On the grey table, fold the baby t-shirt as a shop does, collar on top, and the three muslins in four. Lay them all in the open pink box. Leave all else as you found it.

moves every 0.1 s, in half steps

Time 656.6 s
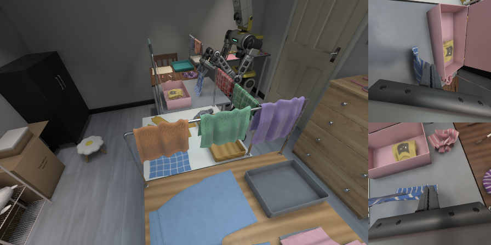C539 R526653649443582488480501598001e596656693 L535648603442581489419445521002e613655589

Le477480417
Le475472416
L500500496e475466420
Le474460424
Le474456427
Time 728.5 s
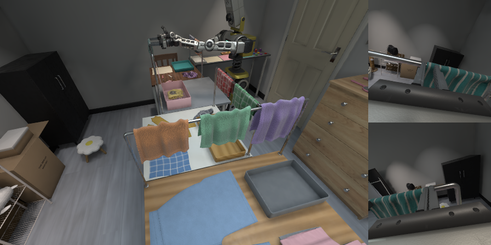C539 R413573660405500470470505595001e530604675 L424574610401501487487494599021e548583603

R493508505500500500500
hold
hold
hold
hold
R490508506
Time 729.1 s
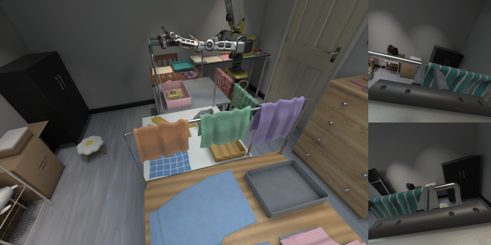C539 R413573660405500470470505595001e530605675 L424574610401501487487494599021e548583603

R487510507
R487510509
R487510507
hold
hold
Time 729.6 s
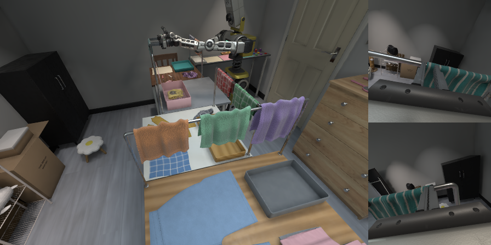C539 R412574661405500470470505595001e529604676 L424574610401501487487494599021e548583603

hold
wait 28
R492508503 L491500522
L496500521
L498504508498506499497
hold
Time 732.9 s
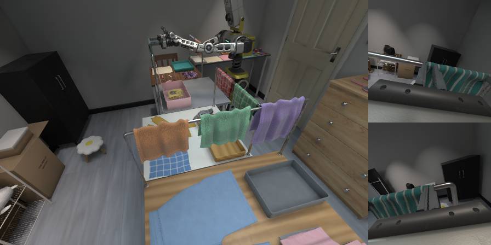C539 R412574662405500470470505595001e530605676 L424574613400500491491495599015e547588601

R494504495 L498500495499502502497
hold
L496502498500500500497
hold
R495504497 L498502504501500498497
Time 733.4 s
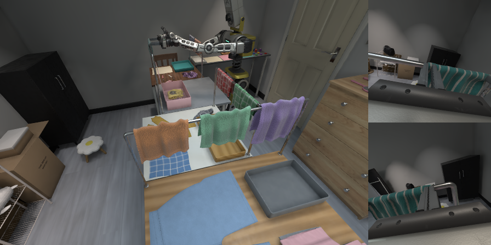C539 R412574662404500470470505595001e530605676 L424574612400500491491495600004e547588601

hold
L496504498500500500500
hold
hold
L496504498
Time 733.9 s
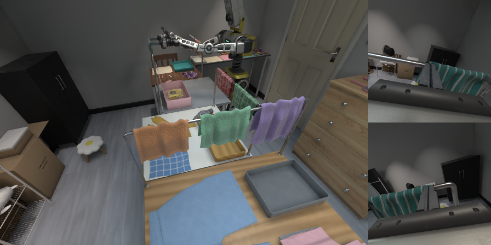C539 R412574662405500470470505595001e530605676 L424574613400500492492495600003e547588601

hold
hold
hold
hold
hold
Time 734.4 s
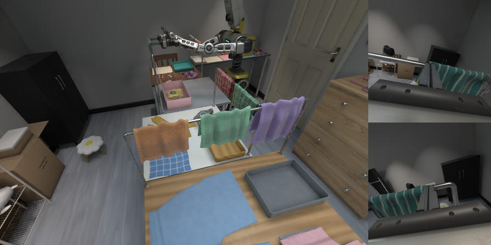C539 R412574662405500470470505595001e530605676 L424574613400500492492495600003e547588601

hold
hold
hold
R495504497500500500497 L496504498500500500497
hold
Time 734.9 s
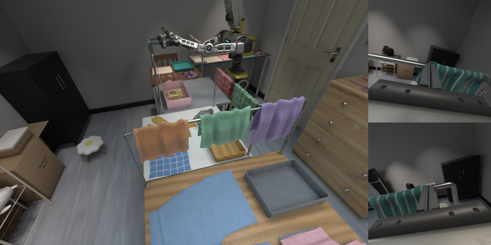C539 R412574662405500470470505595001e530605676 L424573613400499492492495600002e547589601

hold
R495504497498500499504
hold
L494506495501500498504
hold
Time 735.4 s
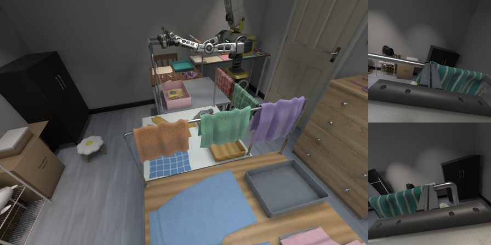C539 R412574662405499470470505595001e530605676 L424573613400499492492495600002e547589601

hold
hold
hold
hold
R499500497 L501502494
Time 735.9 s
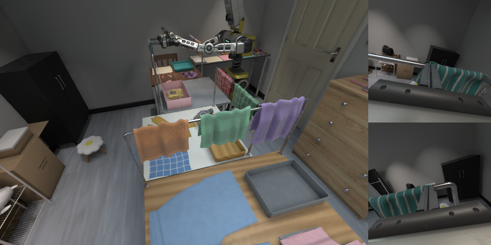C539 R412574662405499470470505595001e530605676 L424573613400500492492495600002e547588601

R507496499501500498500 L507498495500498500500
R515490501 L516492495500496500500
R522484505500502500500 L525486499
R523484507 L526482502500498500500e502526483
R521486506 L523486503e501520485
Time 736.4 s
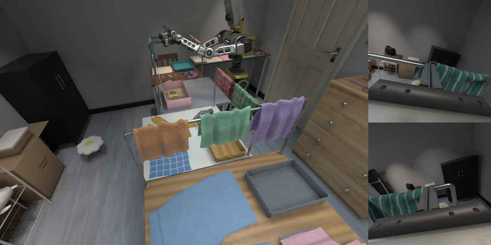C539 R417571663404500471471505596001e531607674 L429570613401500490490495599002e548597598

R518488505500502500500 L520488501500498500500e501516489
R514490503 L514490503
R508494502 L509494500
hold
hold
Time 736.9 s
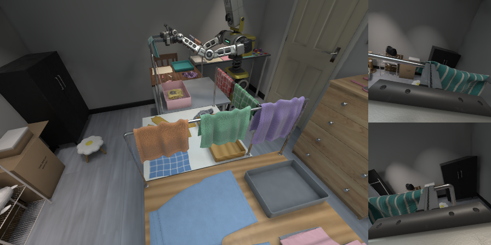C539 R419569663404500472472505596001e532609672 L432569613401500489489495599002e548600596

hold
hold
hold
R503498499 L497498501
R506496496
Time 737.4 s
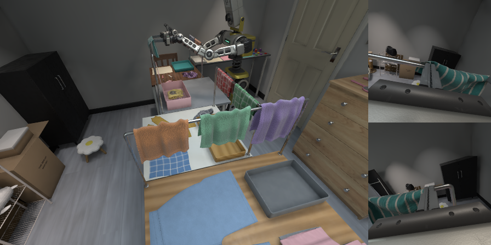C539 R420569663404500472472505596001e532609672 L432568613401500489489495599002e548599596

R504494496
R504496497
hold
hold
hold
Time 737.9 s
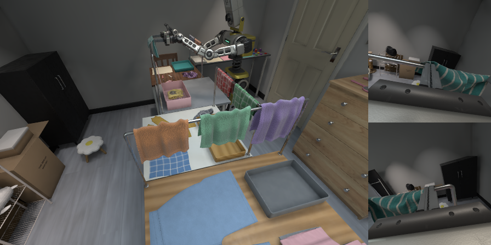C539 R420568663404500472472505596001e533609671 L432568613401500489489495599002e548599596

hold
hold
hold
B492500500
B478500500
B464500500
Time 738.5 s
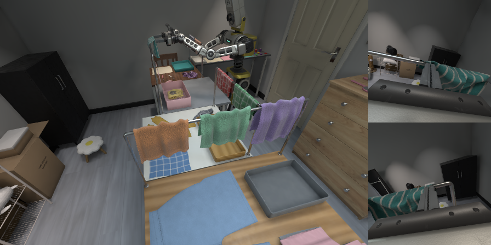C539 R426569664404500472472505596001e537609672 L437569614401500489489495599002e552599597

R508492502 B459500500
B463500500
B477500500
hold
hold
